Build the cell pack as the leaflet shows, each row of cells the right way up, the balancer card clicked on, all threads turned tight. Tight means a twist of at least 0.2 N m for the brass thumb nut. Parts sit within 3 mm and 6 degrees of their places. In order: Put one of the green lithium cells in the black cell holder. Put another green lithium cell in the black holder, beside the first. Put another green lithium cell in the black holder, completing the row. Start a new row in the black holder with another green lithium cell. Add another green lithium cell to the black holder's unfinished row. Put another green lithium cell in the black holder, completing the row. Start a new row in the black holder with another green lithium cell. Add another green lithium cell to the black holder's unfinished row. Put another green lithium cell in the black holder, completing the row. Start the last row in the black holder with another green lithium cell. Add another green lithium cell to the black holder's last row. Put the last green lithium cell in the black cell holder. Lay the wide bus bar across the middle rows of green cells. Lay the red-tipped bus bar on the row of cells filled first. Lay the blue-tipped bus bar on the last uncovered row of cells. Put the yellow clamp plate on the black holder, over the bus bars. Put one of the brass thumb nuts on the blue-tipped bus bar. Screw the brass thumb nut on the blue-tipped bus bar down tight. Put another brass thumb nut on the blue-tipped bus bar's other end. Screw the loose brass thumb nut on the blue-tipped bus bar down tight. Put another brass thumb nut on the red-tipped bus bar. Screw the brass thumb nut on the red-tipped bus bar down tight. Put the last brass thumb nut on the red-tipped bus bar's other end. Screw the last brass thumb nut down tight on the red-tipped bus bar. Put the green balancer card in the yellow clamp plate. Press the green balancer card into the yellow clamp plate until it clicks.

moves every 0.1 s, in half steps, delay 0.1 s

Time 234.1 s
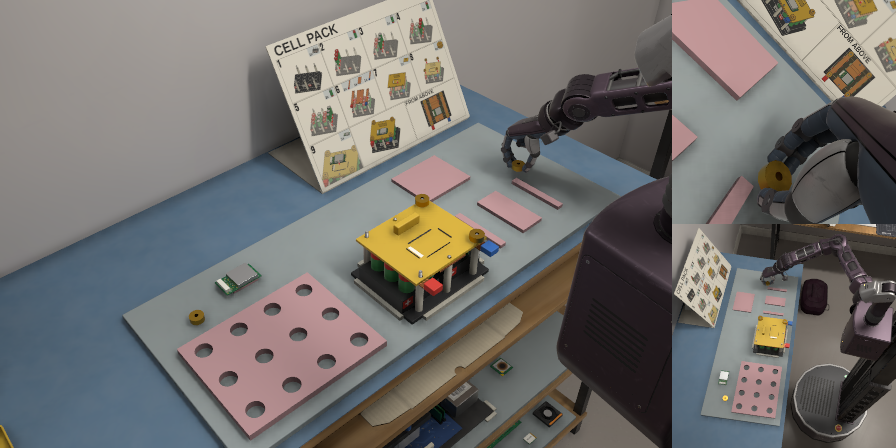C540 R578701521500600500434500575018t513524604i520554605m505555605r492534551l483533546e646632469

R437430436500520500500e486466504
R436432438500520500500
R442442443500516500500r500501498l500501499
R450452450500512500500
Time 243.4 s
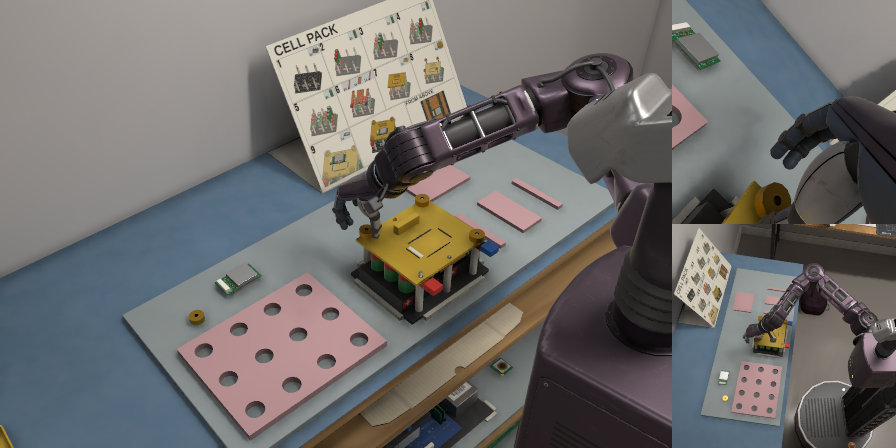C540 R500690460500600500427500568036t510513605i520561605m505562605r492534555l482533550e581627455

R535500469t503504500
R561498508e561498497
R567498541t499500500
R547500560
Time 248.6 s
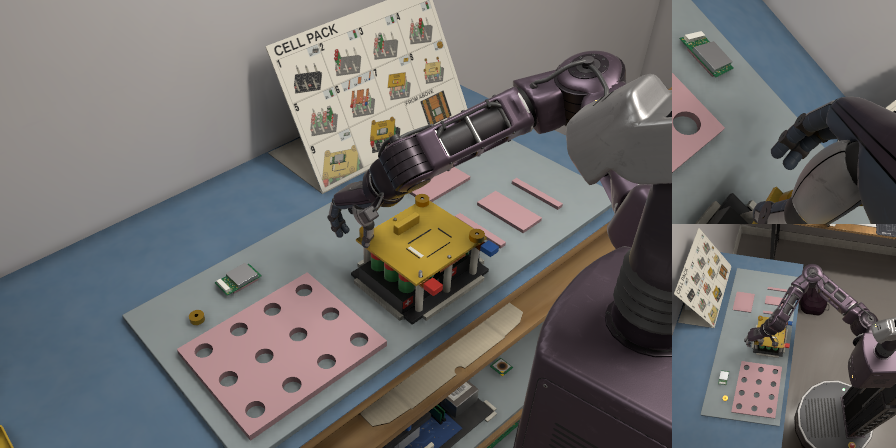C540 R500690457501600500427500568033t513516605i520562605m505561605r492534555l482533550e581626455

R564500521
R562500550
R543500564
R512500561m499492498e510498499
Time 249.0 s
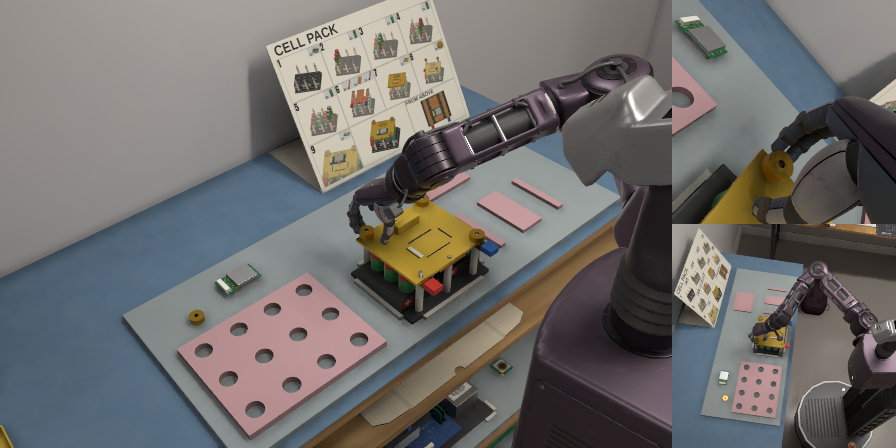C540 R510690464500600500427500568034t513517604i521565605m505563606r492534555l482533550e593628454

R473498533i499496500m500498500e471490503
R441500495e441488504
R435500460m500501500
R446498436
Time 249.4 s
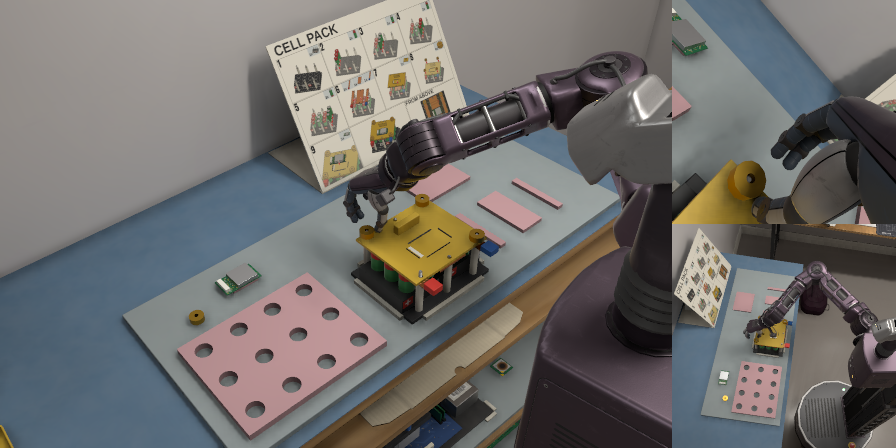C540 R503690466501600500427501568035t505513604i520562605m505561605r492534555l482533550e585626455

R471498432
R505498446t510509500
R542500477t503503500
R566498518t500501500
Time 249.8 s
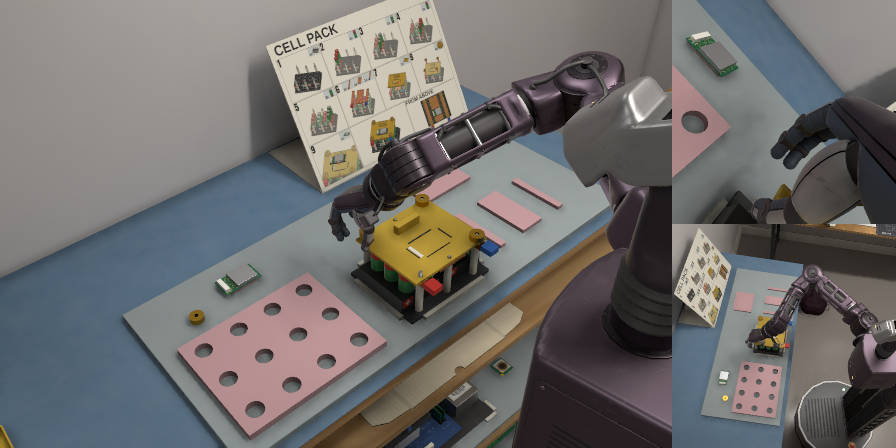C540 R502690457501600500427500568032t514517604i520562605m505562605r492534555l482533550e583627455

R564498546
R545500563e553498495
R517502557m499493499
R476500535i499495499m500498500
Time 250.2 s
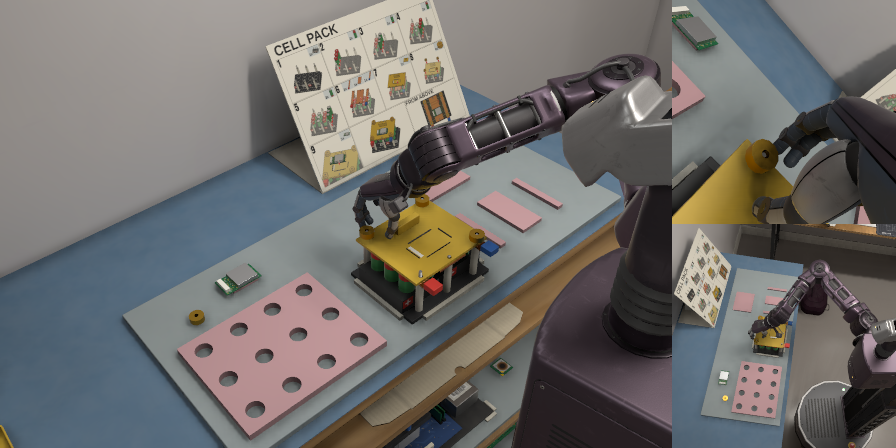C540 R511690467500600500427500568032t513517604i520563606m505562605r492534555l482533550e593627454

R445500500i500499500
R432500465t499500500
R446498441
R471498427t506503500
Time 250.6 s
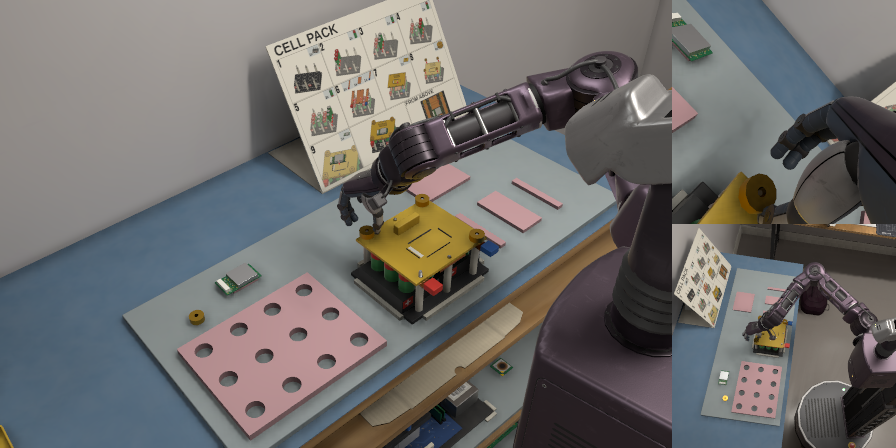C540 R501690464501600500427501568039t504510604i520562606m505561605r492534555l482533550e583627455

R500496441t511508500
R537500474t504503500
R560500515t501501500e563500498
R565500547t499500500e569498494
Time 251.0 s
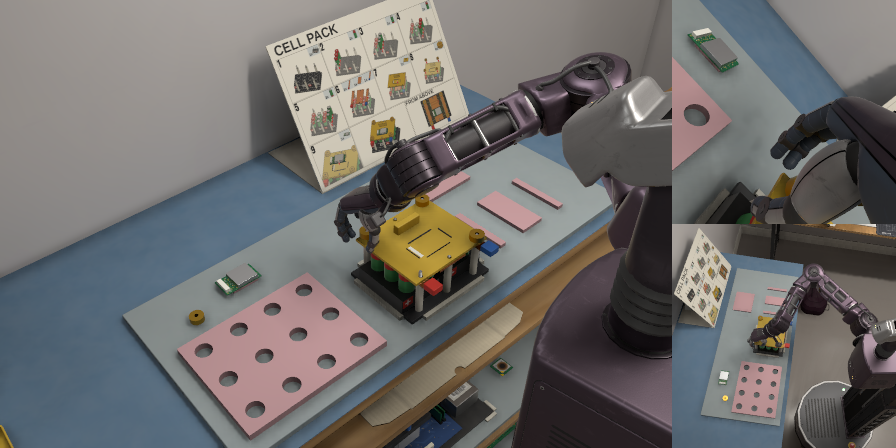C540 R505690457500600500427500568033t514517604i520562606m506564606r492534555l482533550e586627455

R548500563e553502495
R518500562m498492498e522504498
R481498540i499495499m499498499e480502503
R446498503e445492504
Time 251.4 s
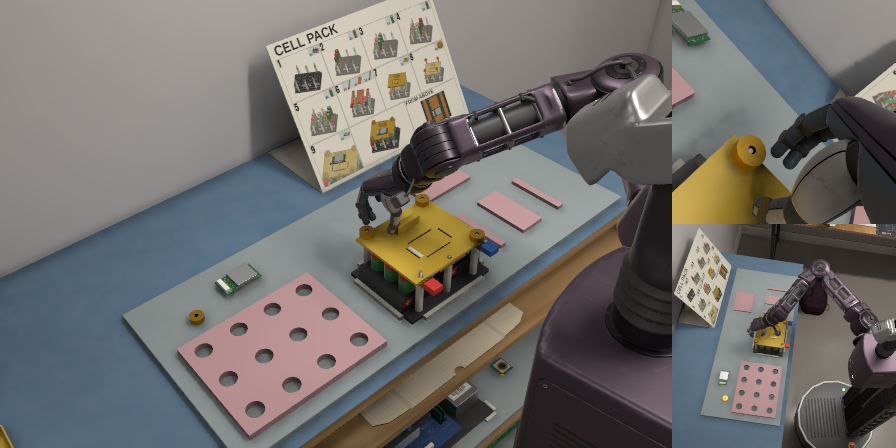C540 R509690469500600500427500568032t514517604i520562606m505561605r492534555l482533550e591627454

R436500467t499500500m500501501
R441500441i500501500
R465498431
R498496437t511508501
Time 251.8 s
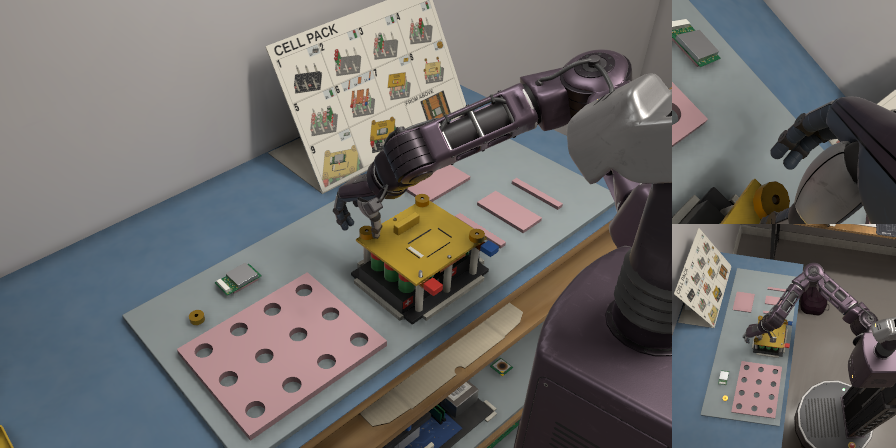C540 R499690460500600500427500568036t510514604i520562605m505562606r492534555l482533550e580626455

R535500469t504504500
R562500511t501501500
R564500542t499500500
R551500562m500498499e557504495
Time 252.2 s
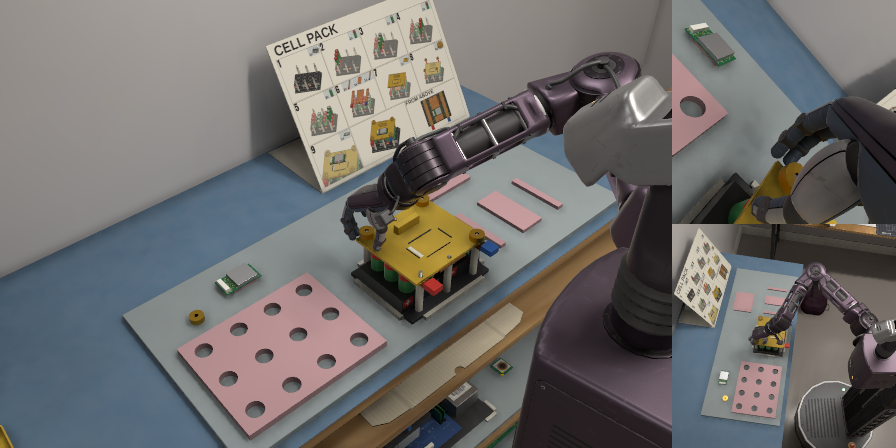C540 R507690460500600500427500568037t513517605i521564605m506569607r492534555l482533550e589627455

R525502559m499492498e527496496
R486500542i498493500
R450498509i500498500m500499500
R430498473
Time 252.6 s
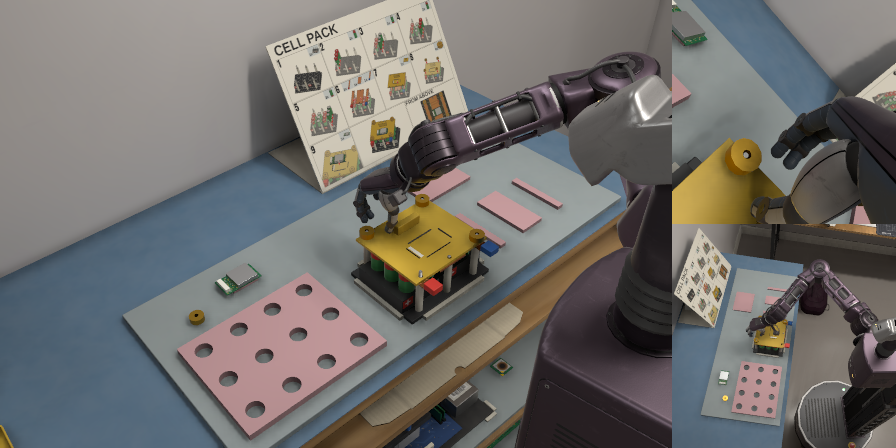C540 R507690468500600500427500568032t513517605i520561605m505561605r492534555l482533550e589627455

R441498445
R465498431
R493498437t512508500
R529500463t505505500
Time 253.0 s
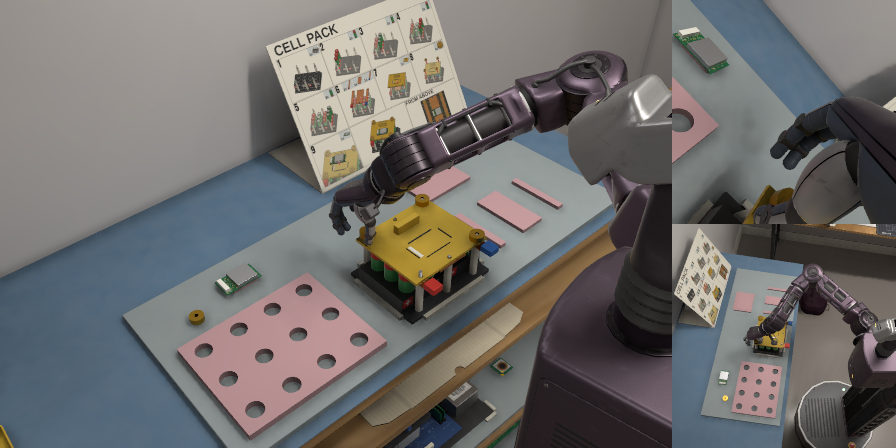C540 R499690458501600500427500568033t512516605i520561605m505561605r492534555l482533550e580627455

R557498504t501501500e560500499
R567498541e571498495
R552500560
R525502566
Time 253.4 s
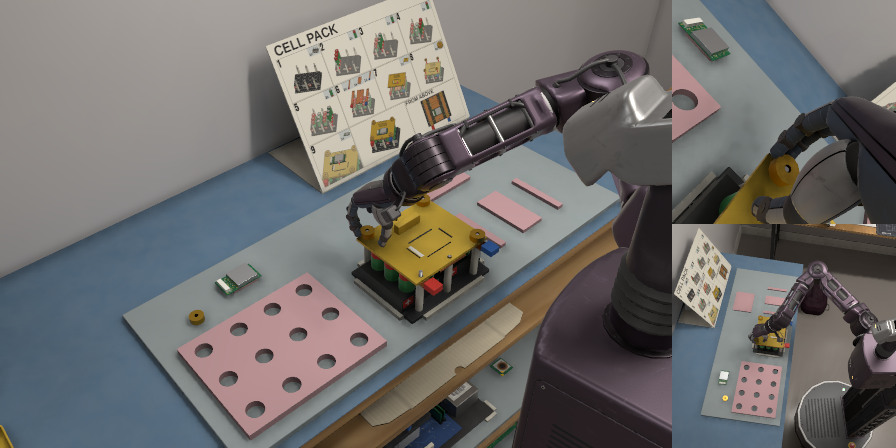C540 R509690463500600500426500568036t513517605i522567606m506565606r492534555l482533550e591627454

R492502548i497494499m499496499
R455498512i499498500m500499500
R437498473
R438498443
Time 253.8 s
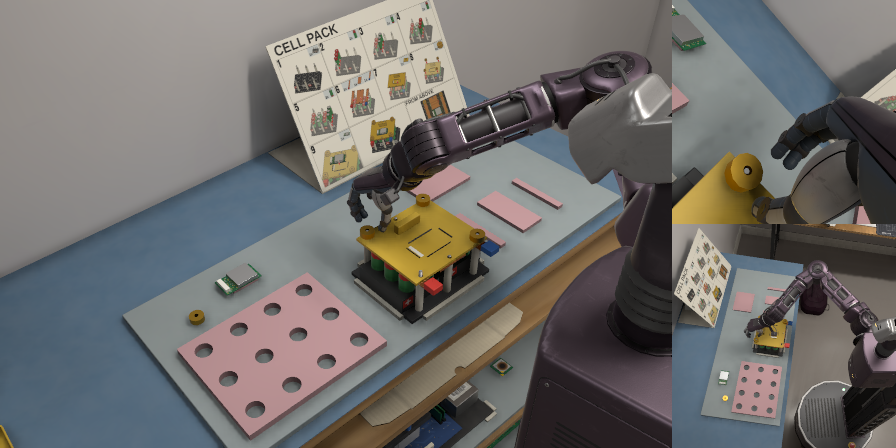C540 R504690467501600500427501568034t509515605i520561605m505561605r492534555l482533550e586627455

R459498432
R490496435t511508501e487496500
R528500461t504504500e523496499
R556500501t501501500
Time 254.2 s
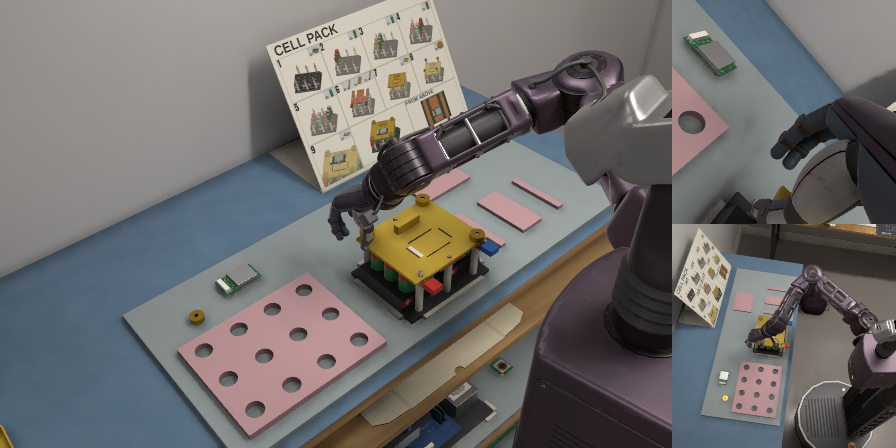C540 R501690456501600500427500568032t514517605i520561605m506561605r492534555l482533550e582626455

R565500535t499500500
R554498559
R530502550
R491502513m498494498
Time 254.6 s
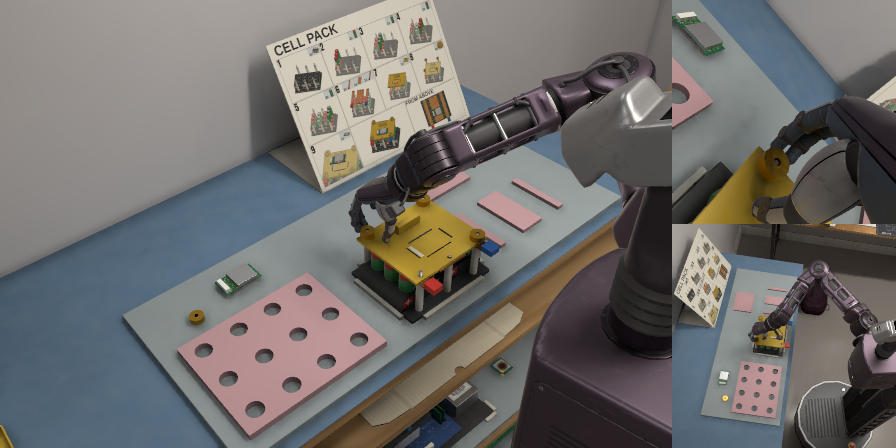C540 R510690465500600500427500568033t513517605i520564606m506563606r492534555l482533550e593627454

R460500478m499499500
R462498474
R483500489
hold
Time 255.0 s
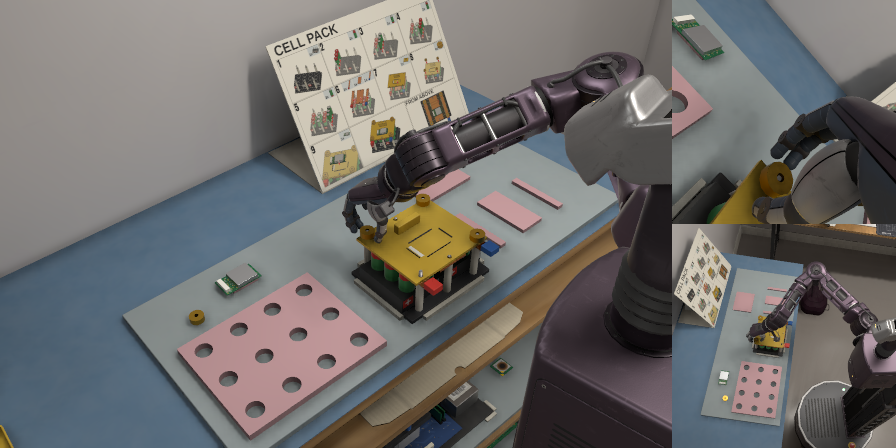C540 R505691462501600500427500568032t513517605i520561605m505562606r492534555l482533550e587627455

hold
hold
hold
R497498496
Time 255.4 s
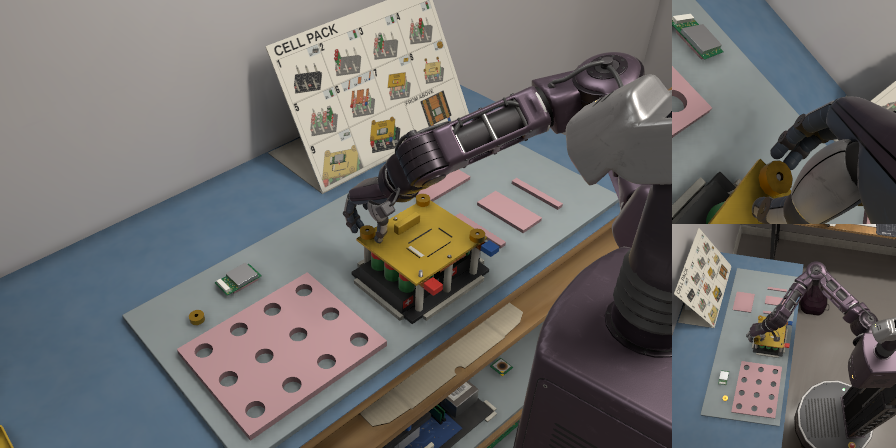C540 R505691462500600500427500568032t513517605i520561605m505562606r492534555l482533550e587627455

R497498496
hold
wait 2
R500500500502500501500t500511500i500489500m501489500
R502500501t500506499i500497499m500497499
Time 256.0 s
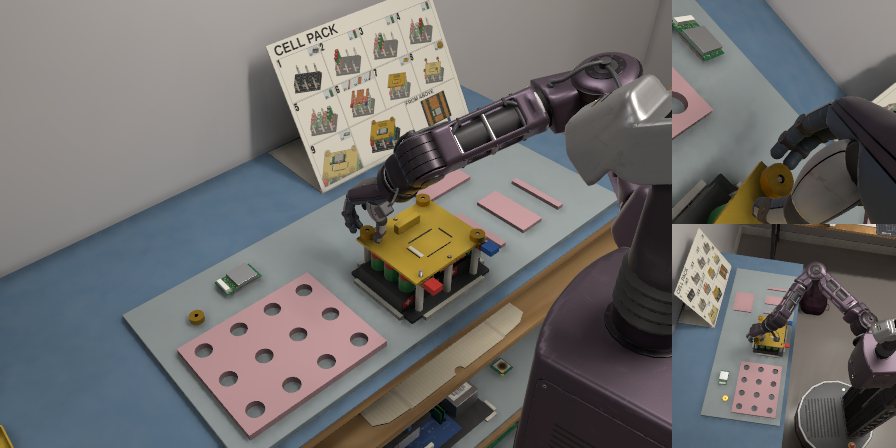C540 R505691462500600500427500568032t513517605i520561605m505562606r492534555l482533550e587627455

Rt501517496i499492498m500492497r500500498l500500498
Rt500501499i500495499m500498499r499500500l500500499
Rt501513496i499492499m500492498r500500499
Rt502524491i499487497m499486496r500500498l500500498
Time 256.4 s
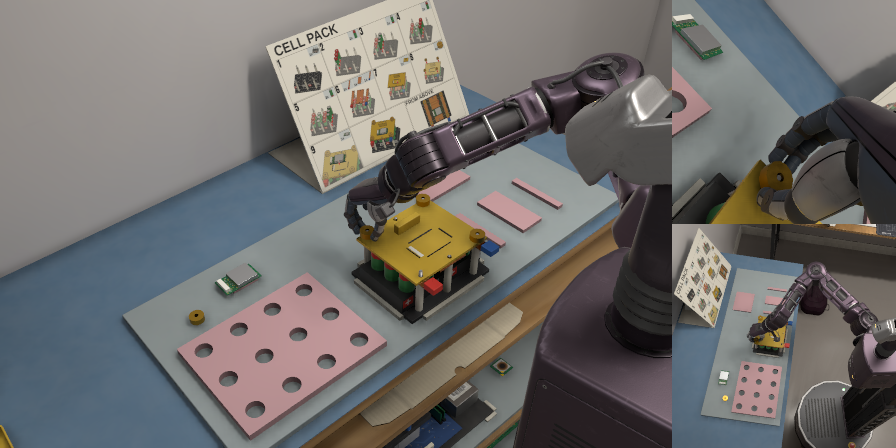C540 R505691463500600501427500568019t513524604i520554605m505556605r492534554l482533549e587627455

R501500498500502500500t503532485i498484494m499483493
R501500498500504500500r500500498l501500498
R501500498500510500500t503532485r500500498l501501498e496494500
R500498500500514500500m500484492r500500498
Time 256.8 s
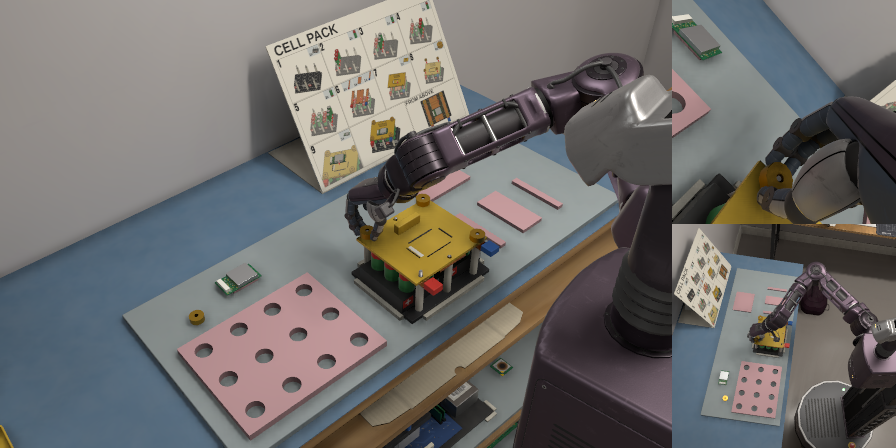C540 R505691463500600500428500570015t513525604i521552605m505554605r492534552l482533547e587627455

R500498500500522500500r500500498l500500498
R500500500500528500500r500500498l500500498
R501500498500534500500
R499500497500540500500t505532484r500501498l500501498
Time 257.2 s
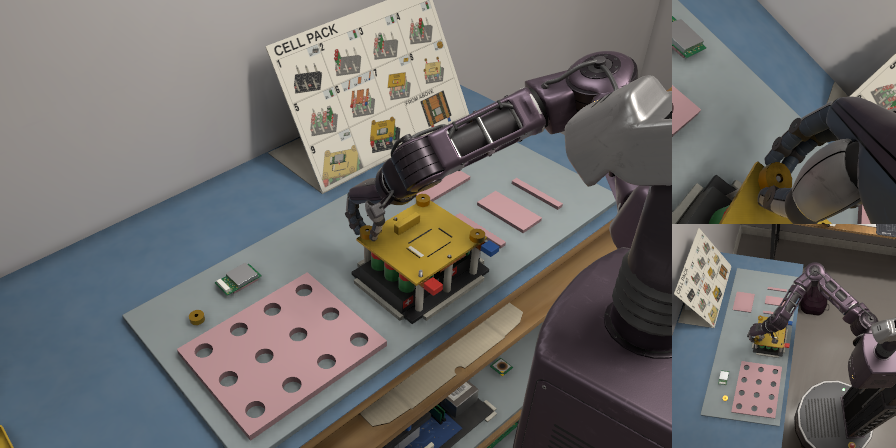C540 R505691463500600500440500580015t512525604i521551605m507554605r492534550l482533545e583627455

R500500500500544500500
R500500500500544500500t508532485m497482492e461486497
R500500500501544498500e454468493
R500498500501544498500t510532485m497481491r499501499l500501499e449456488
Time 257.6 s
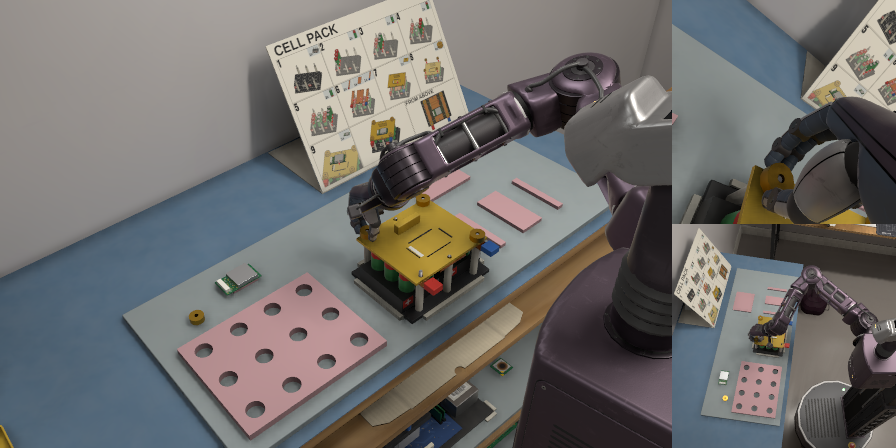C540 R505691463499600500464500593015t509525604i521550604m507555605r492535548l482534543e576624454

R501500498501544498500e449456486
R501500498500544500500e448458483
R501498498500544500500t511532484r500501499e447460480
R501498498500544500500e444464477
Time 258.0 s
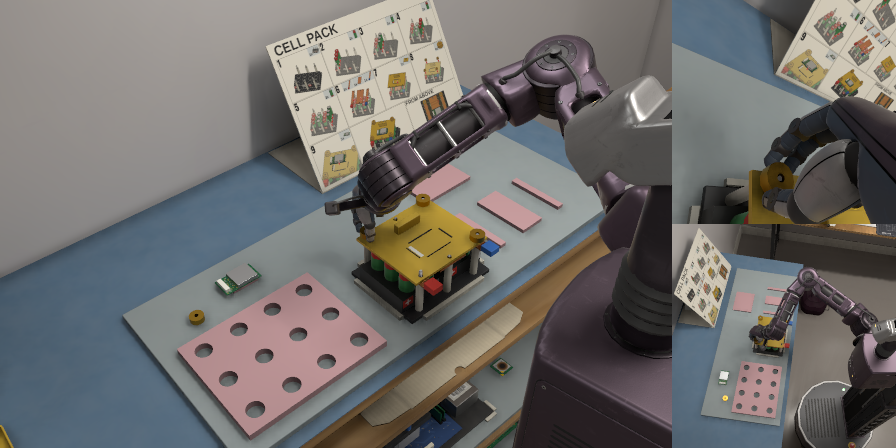C540 R505691463500600500493500600014t509526604i522550604m505555605r491535547l482535543e565616451

R501498498501544498500e446464473
R500498500500542500500t513532484i495487494e449466472
R500498500500528500500
hold
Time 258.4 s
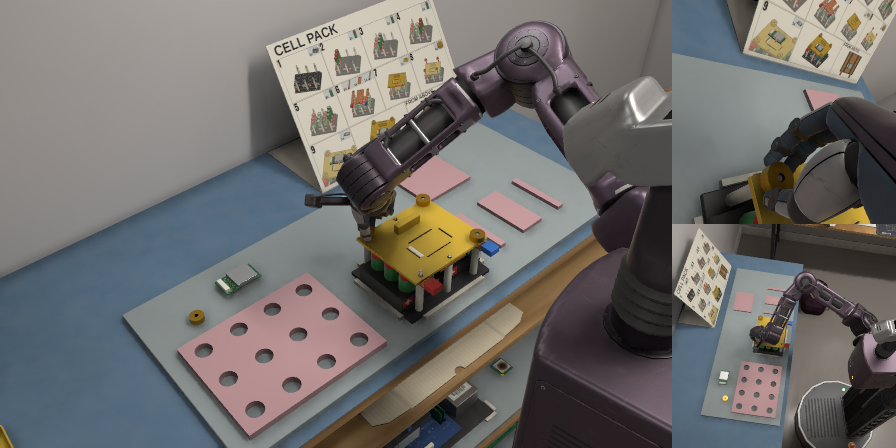C540 R505691463500600500520500598014t508526604i521550604m505555605r491536547l482535542e557610447

Rt515532484
hold
hold
R504498497500514500500
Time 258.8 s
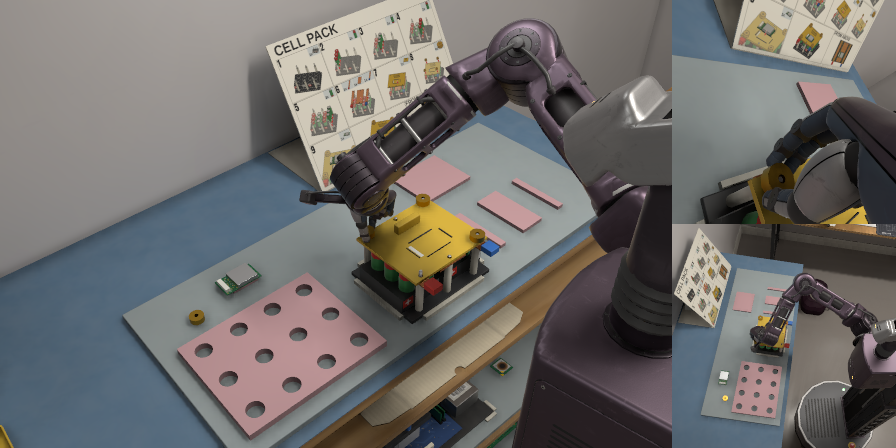C540 R504691463500600500523500597015t510525604i520551605m505554605r492536547l482535542e556610446

R504500497500530500500e474496488
R502500496501540498500e461488479
R502498496501538498500e461486476
R502498496500526500500
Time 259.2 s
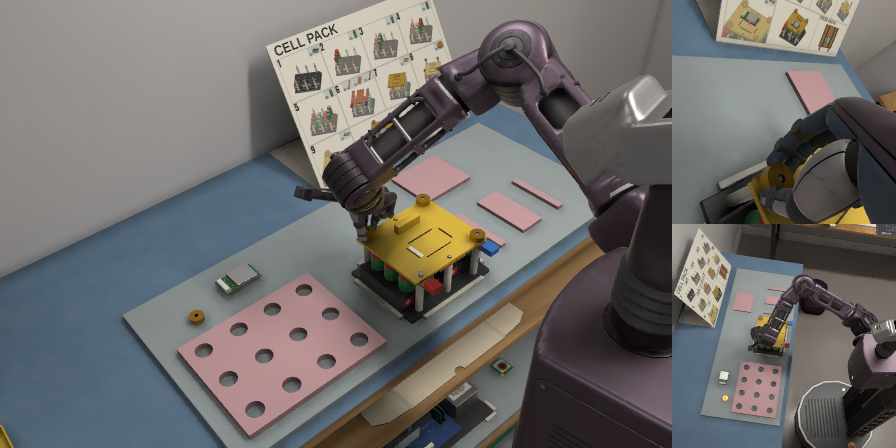C540 R505691463500600501540499592015t511525604i520551605m505554605r492536547l482535542e550609443

hold
Rt514533483i497485494
hold
hold
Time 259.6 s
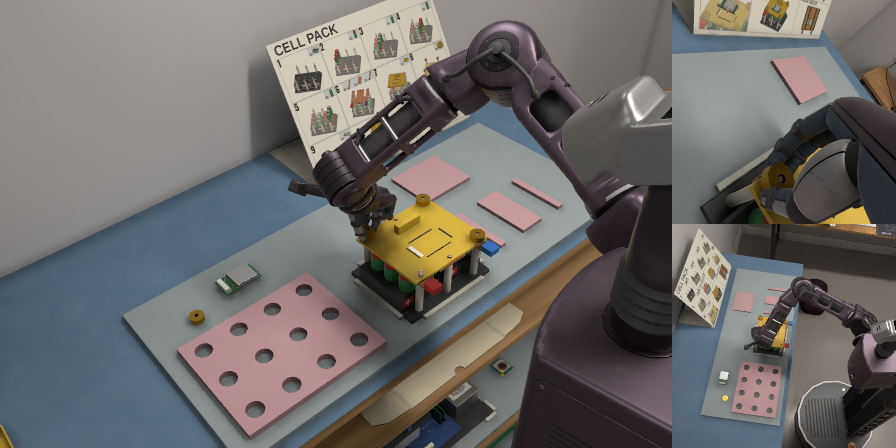C540 R504691463500600500547500588015t511525604i520551605m505554605r491536547l482535542e550609443

R502498496500500500500
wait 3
Rt509521492i498490497m500489495
Rt502504499i500498499m500498499
Rt500498500i500502500m500502500
Rt500496500i500504500m500503500
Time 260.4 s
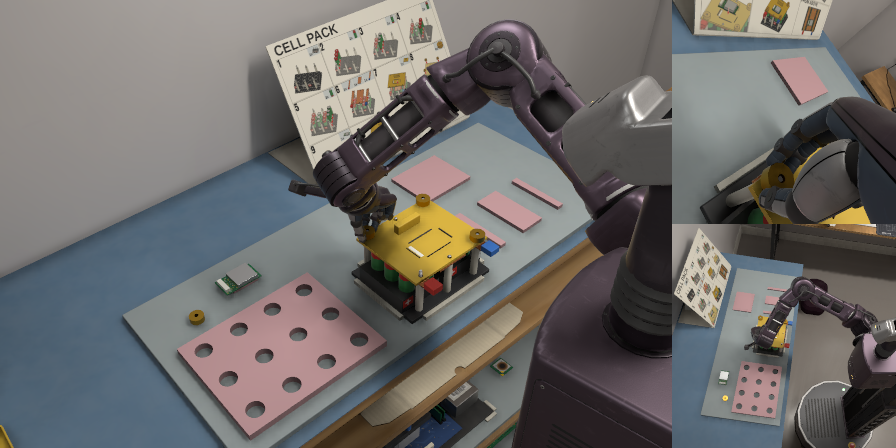C540 R505691463500600501546500589016t511525604i520552605m505555605r492536547l482535542e550609443

Rt501492500i500508500m500507500r500499501l500499501
Rt502490500i500511500m500509500l501498502
Rt502493500i500508500m500505500r500498505l500499503
Rt501498500i500504500r500499504l501498504
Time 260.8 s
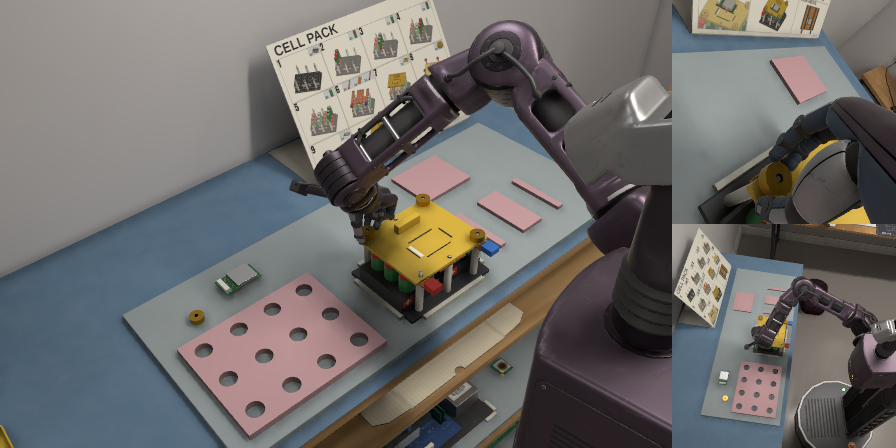C540 R505691463500600500547500588034t512515604i520562605m505563605r492535548l482534544e550609443

R499492497l500499505
R499476497i500499500r500500502e498476487
R492464493500494500500e494464481
R473464487501484498500r500500502l500500501e486470479
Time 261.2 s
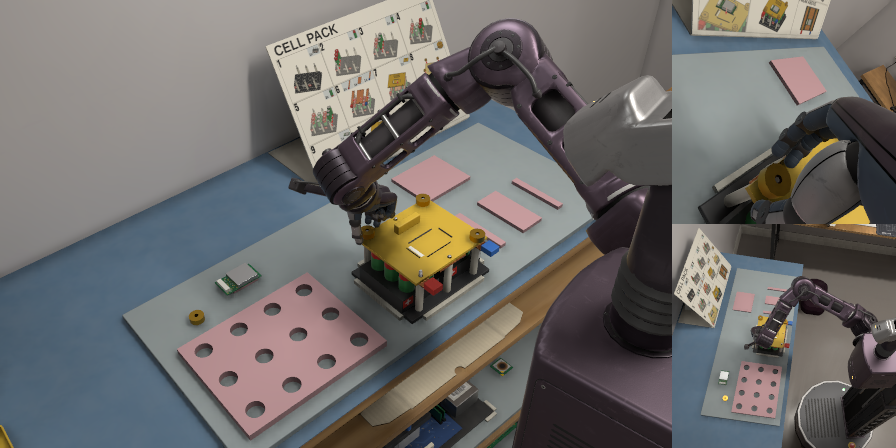C540 R505688463500600500547500588036t513515604i520563605m505564605r492534552l482533549e549605441

R454474480501474498500l500500501e480486482
R440490476500466500500r500500502e473498483
R436502475500462500500e474510488
R438510475500460500500r500500502e477520497
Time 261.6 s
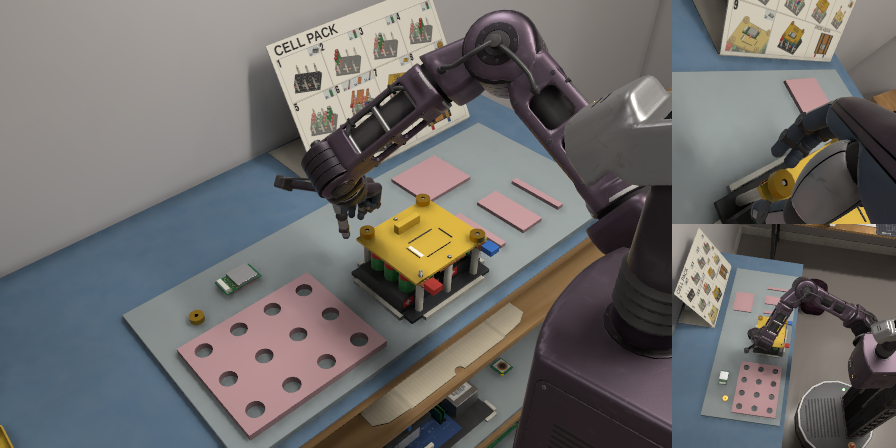C540 R496684460501600500530499595035t513515604i520563605m505564605r492534554l482533550e545604438

R443512476500460500500
R448514478499460502500
R450514479499460502500
R450514479500458500500e489524503
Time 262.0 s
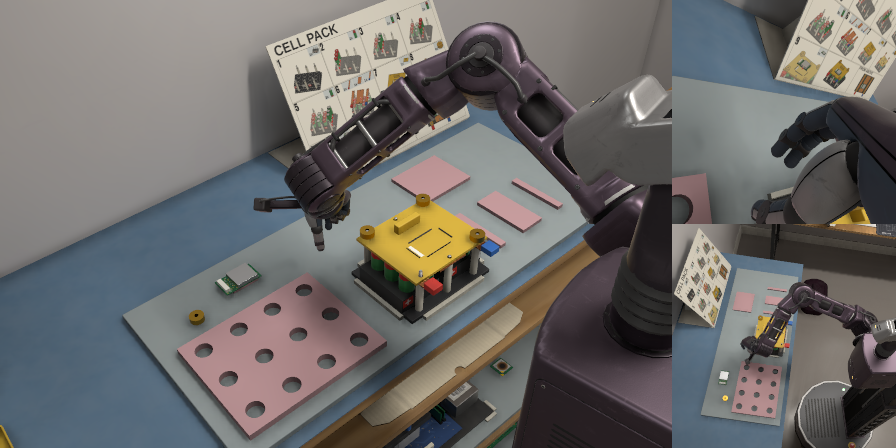C540 R485687456501600500503500600035t513515604i520563605m505564605r492534556l482533550e541608437

R451514480500458500500e494534511
R454514480500460500500e499540515
R456514481499460502500e500536513
R456514481501460503500e498538512
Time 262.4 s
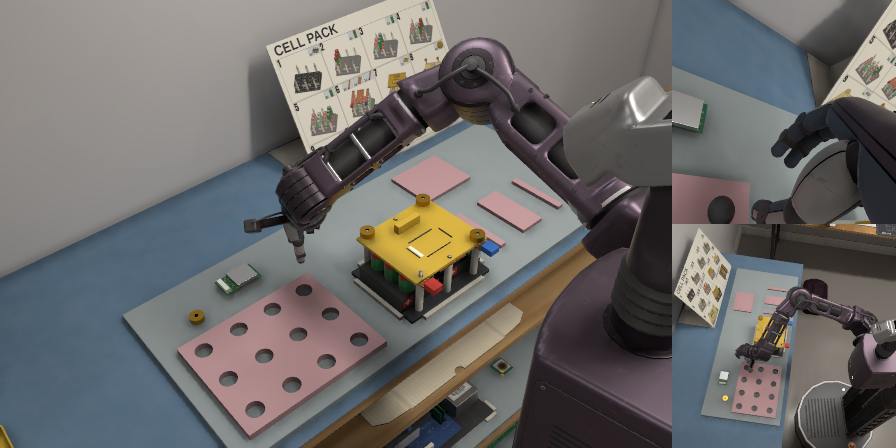C540 R475690452501600500476500597035t513515604i520563605m505564605r492534556l482533550e540614439

R455514482501460503500e499538511
R456514481502460501500e498536508
R455512482500460500500e492532502
R454512480500460500500e486526497
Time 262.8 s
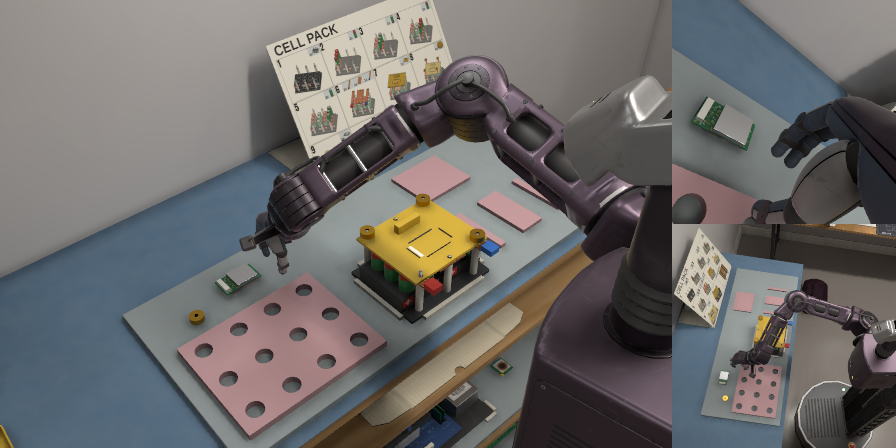C540 R467693449501600501451500587035t513515604i520563605m505564605r492534556l482533550e539621440

R453514481499458502500e485520494
R454514480501460503500
R453516481499460502500
R450516479500460500500
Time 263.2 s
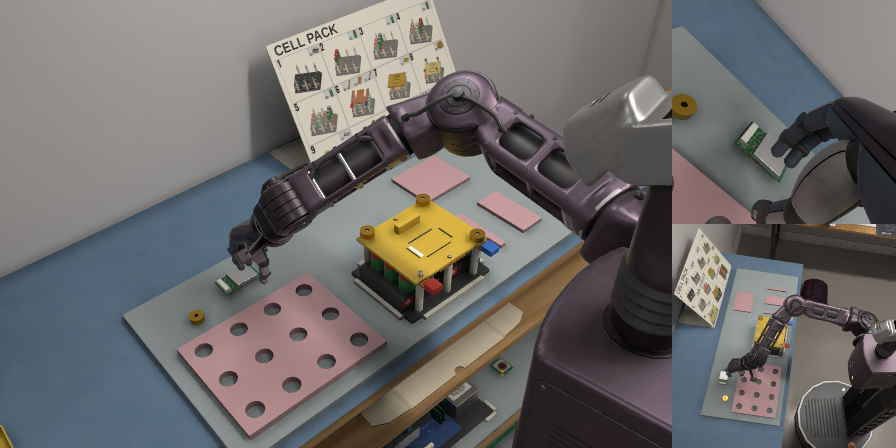C540 R457696446500600501429500570035t513515604i520563605m505564605r492534556l482533550e535625439

R447518480500460500500
R443518476502460501500e471550482
R443520476501460503500
R443524476499462502500
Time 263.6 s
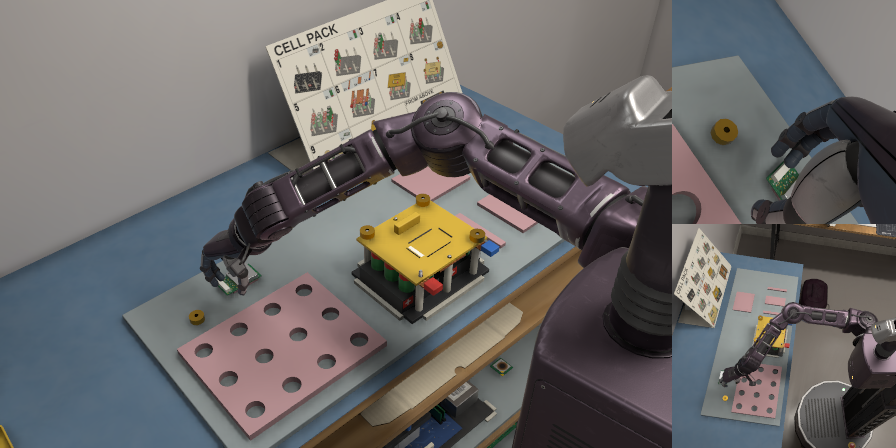C540 R447700442501600501413500549035t513515604i520563605m505563605r492534556l482533550e530634435

R445524479499468502500
R455524482500476500500
R469520485502484501500
hold
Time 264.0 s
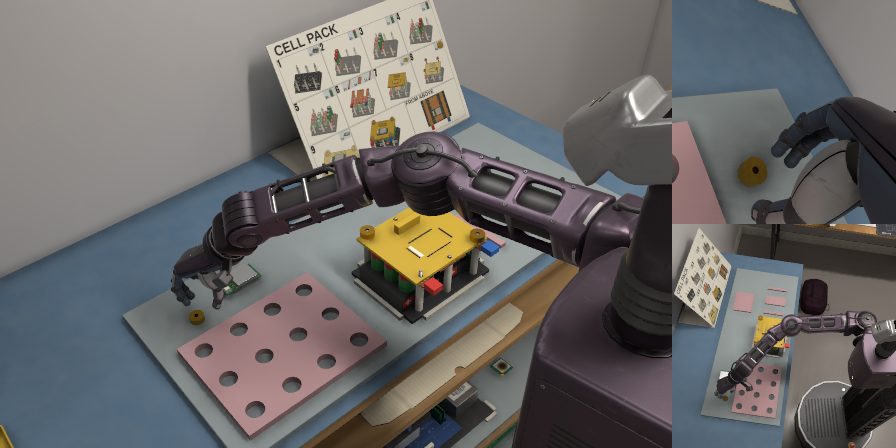C540 R437704439501600500405501530035t513515604i520563605m505563605r492534556l482533550e523643428

hold
R500498500
hold
hold
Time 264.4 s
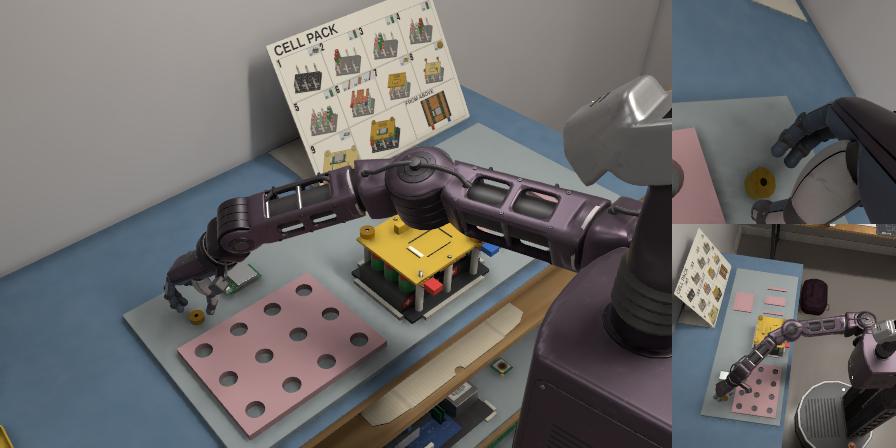C540 R436705438500600500404500528035t513515604i520563605m505563605r492534556l482533550e523643427

hold
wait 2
R503498499
hold
hold
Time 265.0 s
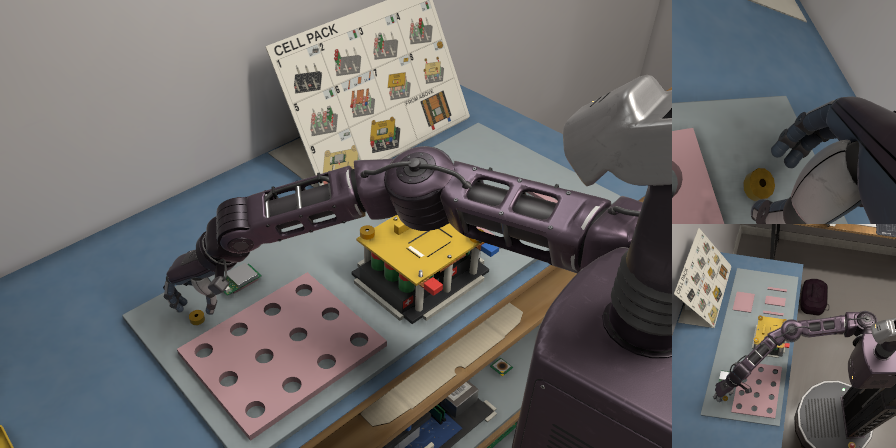C540 R436705439500600500404500529035t513515604i520563605m505563605r492534556l482533550e523643427

hold
R500510496
R500522496500498500500
R497530496
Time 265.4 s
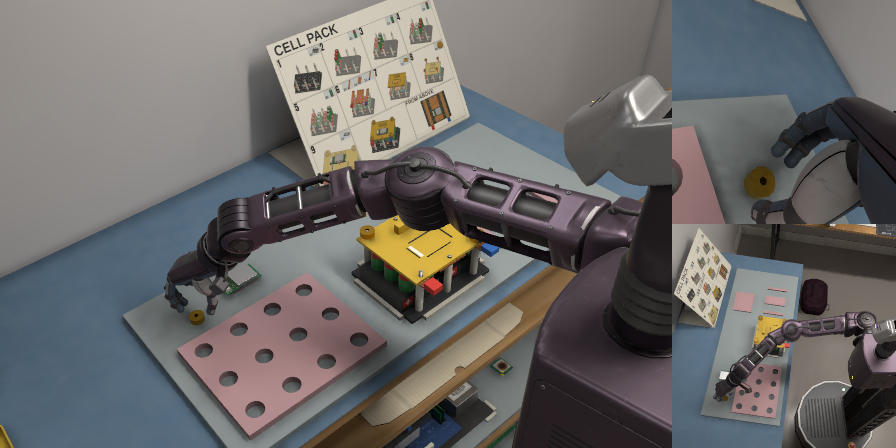C540 R436707438500600500404500528035t513515604i520563605m505563605r492534556l482533550e523645427

R499526497
R501516498
R501506498500500500500
hold
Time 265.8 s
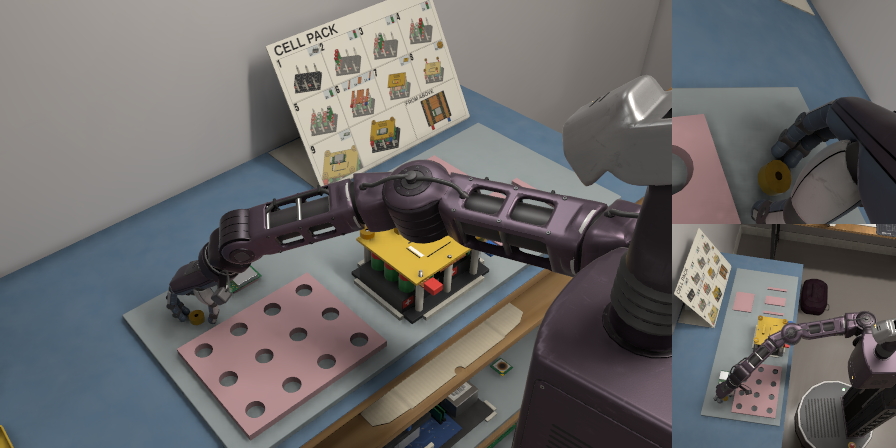C540 R436711438500600500404500528035t513515604i520563605m505563605r492534556l482533550e522647426

hold
hold
Rt500512500i500489500m501488500
hold
Rt500511500i500489500m500487500
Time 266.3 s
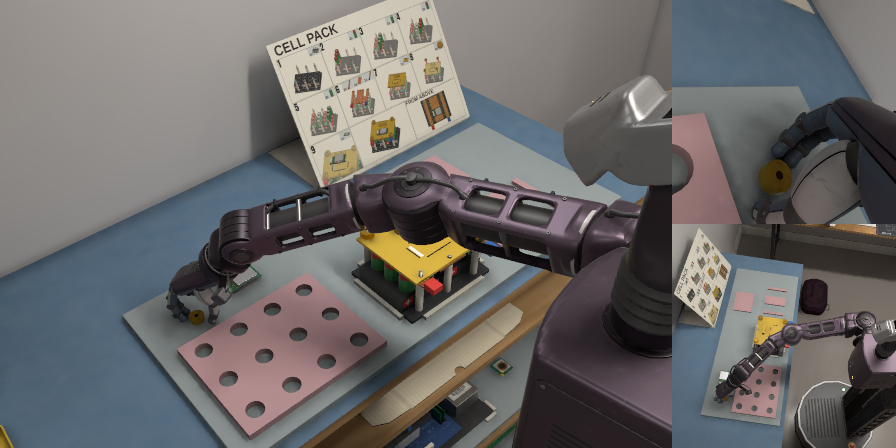C540 R436711438500600500404500528026t513520604i520558605m505559606r492534556l482533550e522648425

Rt500499500i500497500m500496499
Rt501503498i499499499r500500499
Rt501509497i499498498m500497497r500500498l501501498
Rt501514496i499496499m499496498
